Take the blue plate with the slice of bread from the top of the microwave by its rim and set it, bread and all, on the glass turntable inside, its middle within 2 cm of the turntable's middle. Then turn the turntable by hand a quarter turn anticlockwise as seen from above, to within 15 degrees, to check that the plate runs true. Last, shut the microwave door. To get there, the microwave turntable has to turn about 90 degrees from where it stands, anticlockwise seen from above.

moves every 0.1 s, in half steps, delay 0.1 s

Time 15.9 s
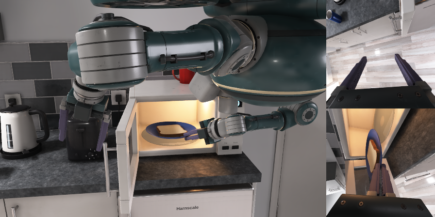C516 R520601500443542571526591467004e608569469 L448571415471589534595531499080e483512342

R502540501e500544500 L500542500e500542500
R500540500e500544500 L500542500e500544500
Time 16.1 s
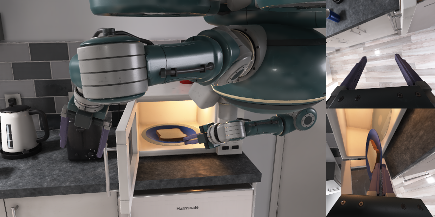C516 R521606500443542571526591467004e608574469 L448575415471589534595531499080e483516342

R499542502e498544499 L500544500e500544500
R499542502e500544497 L499544502e500544500
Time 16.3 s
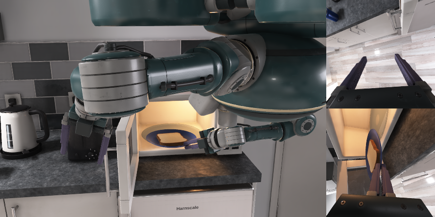C516 R521610500443542571526591467004e608579469 L448580415471589534595531499080e483521342

R500540500e500544497 L500544500e500544500
R500538500e500544500 L499540502e500544500
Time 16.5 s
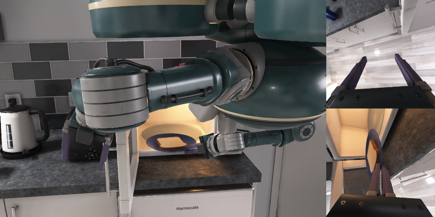C516 R520615500443542571526591467004e608583469 L448585415471589534595531499080e483526342

R500532500e500542500 L499534502e500542500
R500524503e502538501 L502528501e500536500
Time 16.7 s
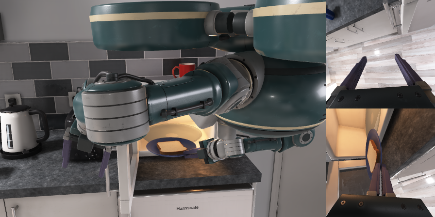C516 R520619500443542571526591467004e608588469 L448589415471589534595531499080e483530342

R500514503e500524500 L502516501e501522498
hold
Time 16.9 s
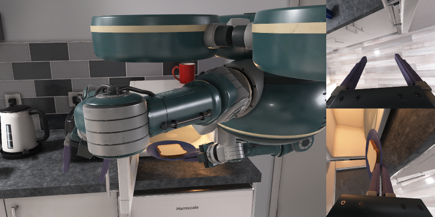C516 R521622500443542571526591467004e609591469 L449591415471589534595531499080e483533342

hold
R498498499
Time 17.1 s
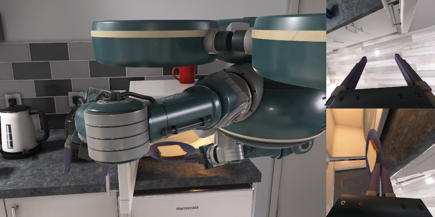C516 R521622500443542571526591467004e609591469 L449591415471589534595531499080e483533342

hold
hold
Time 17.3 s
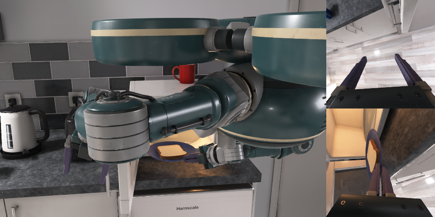C516 R520622500443542571526591467004e608591469 L449591415471589534595531499080e483533342

R499498520502504501500
R499496541503508503500
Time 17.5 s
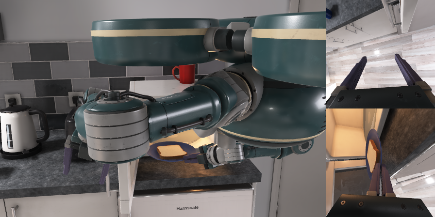C516 R520622500444542571526591467004e608591469 L449591415471589534595531499080e483533342

R496494566503512503500
R496494578503514503500
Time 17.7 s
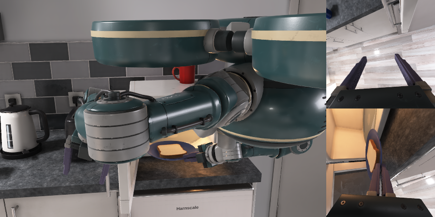C516 R520622505446542573525591466004e607591471 L449591415471589534595531499080e483533342

R496492594504516501500
R496490600504518501500
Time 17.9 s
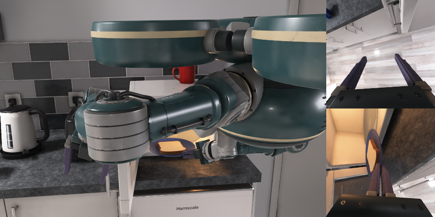C516 R520622514450542576523591464004e604591474 L449591415471589534595531499080e483533342

R496490600503518503500
R496492600503518503500
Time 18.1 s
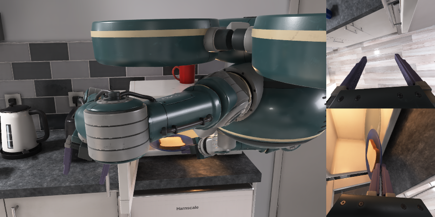C516 R519621525455542579521591463004e600591478 L449591415471589534595531499080e483533342

R496492600504518501500
R496492600504520501500
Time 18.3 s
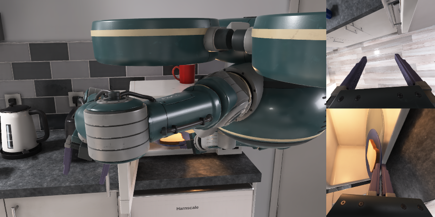C516 R519620535460542582518591462004e596590481 L449591415471589534595531499080e483533342

R494492598503518503500
R495496591503514503500
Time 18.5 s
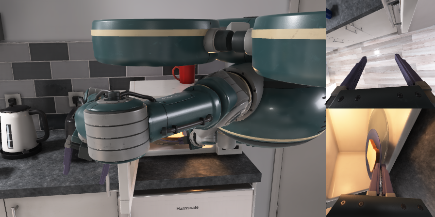C516 R518620546466542584515591461004e591589485 L449591415471589534595531499080e483533342

R498504582502510501500
R495510573500506500500
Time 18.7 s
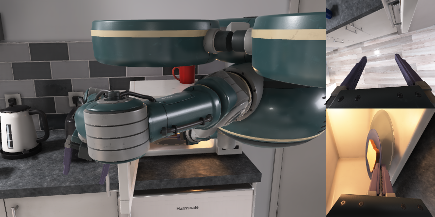C516 R518620555470542586513591460004e587587488 L449591415471589534595531499080e483533342

R497514556498502499500
R497516540
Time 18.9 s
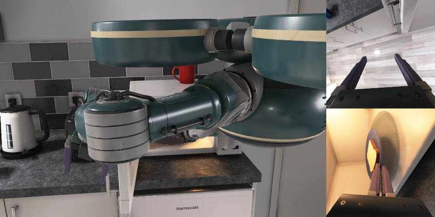C516 R517622563472543586512590459004e584586491 L449591415471589534595531499080e483533342

R499514523
R499510507
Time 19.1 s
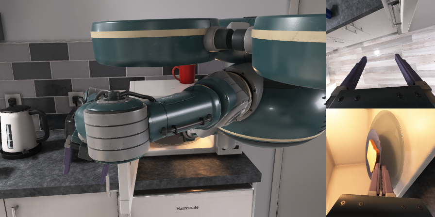C516 R517624566472544585513590458004e582585492 L449591415471589534595531499080e483533342

R498506499
R500502500500500497512
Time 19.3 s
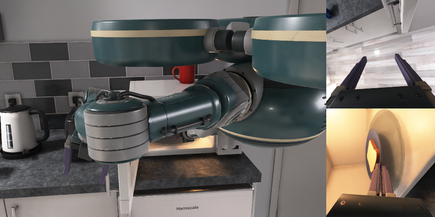C516 R517625567472544585513590458004e582585491 L449591415471589534595531499080e483533342

hold
hold
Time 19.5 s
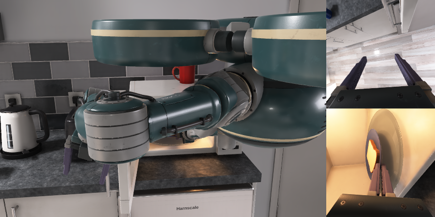C516 R517625566472545585514589457005e581585492 L449591415471589534595531499080e483533342

hold
hold
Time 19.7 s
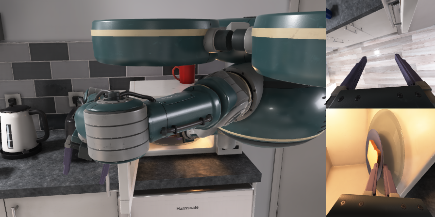C516 R517625567472545585514589458016e581585492 L448591415471589534595531499080e483533342

hold
hold
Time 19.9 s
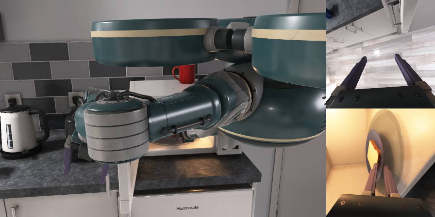C516 R517625567472544585514590458016e581585491 L448591415471589534595531499080e483533342

hold
R501502498
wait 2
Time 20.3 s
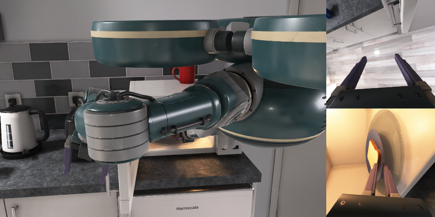C516 R517625567472544585514590458016e582585491 L448591415471589534595531499080e483533342

hold
R506492484
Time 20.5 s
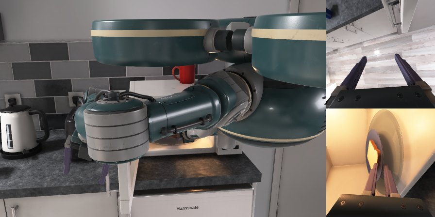C516 R517625566472544585514590458016e582585491 L448591415471589534595531499080e483533342

R506484468500500500494
R488482455496494499500
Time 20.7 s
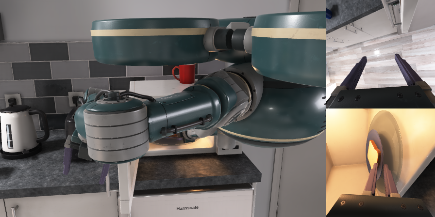C516 R518623563472544585514590458016e584586490 L449591415471589534595531499080e483533342

R461482453491488498484
R432486465487482494500
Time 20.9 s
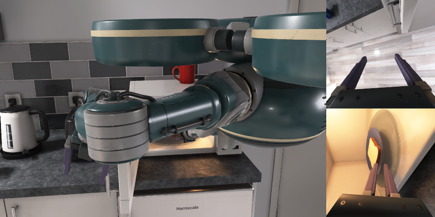C516 R514621558469547583516588456016e584586490 L449591415471589534595531499080e483533342

R412492482485476493500
R411500508485474493500
